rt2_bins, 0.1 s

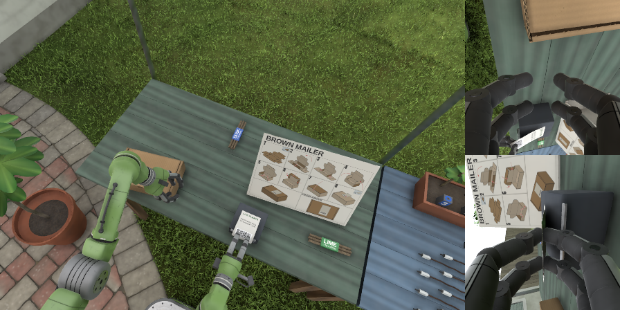R 540 -125 106, 97 -1 -25, -25 0 -97, 0, tips 19 -4 146, 18 6 146, -18 6 145, -18 -4 146. L 589 170 151, 24 -33 -91, 97 8 23, 22, tips 19 19 147, 18 -19 146, -18 -19 146, -18 19 147. Base. Camera 332 -142 1079, 45 17 -88, 40 -92 3

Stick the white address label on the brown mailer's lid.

0 130 128 135 128 131 128 255 128 128 128 128 128 129 128 128 129 128 128 129 128 128 128 128 128 128 209 128 128 128 128 128 128 128 128 128 128 128 128 128 128 128
